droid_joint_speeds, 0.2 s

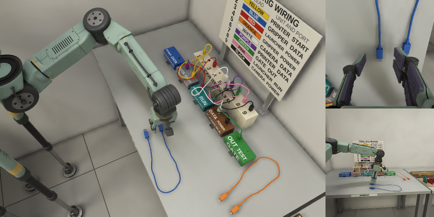R joints -23 108 98 101 -103 -91 -161, 684 -178 61, 1 21 -98, -100 6 1, 56. Torso joints 593. Base. Camera 523 -655 896, 19 54 -82, 94 -33 0

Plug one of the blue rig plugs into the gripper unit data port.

[0.02, -0.14, 0.12, 0.03, 0.15, 0.10, -0.05, 0.70, 0.000, 0.000, 0.000, 0.00]
